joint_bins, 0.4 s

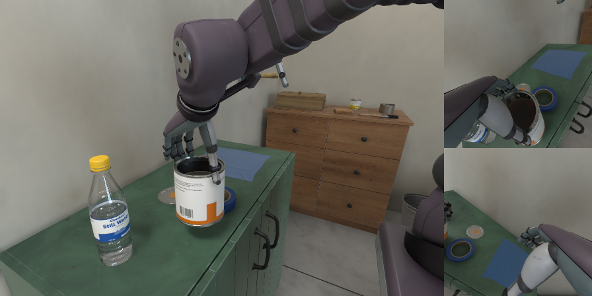R joints -11 -5 10 103 -34 55 28, 532 -227 321, 0 0 -100, 100 0 0, 114, tips 15 -24 137, 21 109 141, 4 109 141, -13 110 136, -28 111 118. L joints -11 9 13 113 -13 30 9, 543 58 170, -10 -22 -97, -92 40 1, 99, tips 7 -1 143, 21 -114 139, 4 -116 141, -13 -112 136, -32 -120 113. Torso joints 407. Camera 307 434 373, 44 -83 -34, -88 -47 0

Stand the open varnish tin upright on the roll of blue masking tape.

128 128 128 128 128 128 128 255 128 128 128 128 128 128 128 128 128 128 128 128 128 128 128 123 169 146 91 131 139 103 188 128 128 128 128 128 128 128 128 128 128 128 128 128 128 128 128
